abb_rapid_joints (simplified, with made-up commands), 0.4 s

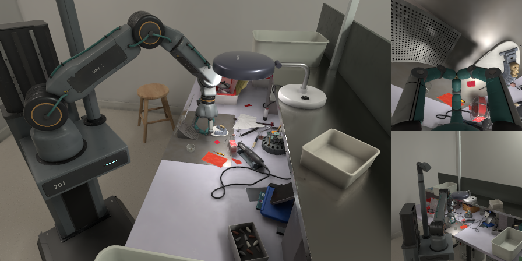R joints -77 54 83 -23 57 25, 205 537 19, 7 -12 -99, 74 68 -3, 5, tips 0 -11 132, 9 5 132, -10 5 132. Torso joints 493. Camera 903 -74 664, -65 52 -56, 62 78 0
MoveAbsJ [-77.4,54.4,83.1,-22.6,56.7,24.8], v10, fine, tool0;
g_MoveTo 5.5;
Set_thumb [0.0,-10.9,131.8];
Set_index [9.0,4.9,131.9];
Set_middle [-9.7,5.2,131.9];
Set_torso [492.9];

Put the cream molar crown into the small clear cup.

MoveAbsJ [-72.0,47.6,96.6,-14.6,38.6,31.9], v150, fine, tool0;
g_MoveTo 0.0;
Set_thumb [0.0,-8.3,130.9];
Set_index [5.2,3.4,129.9];
Set_middle [-5.9,3.6,129.9];
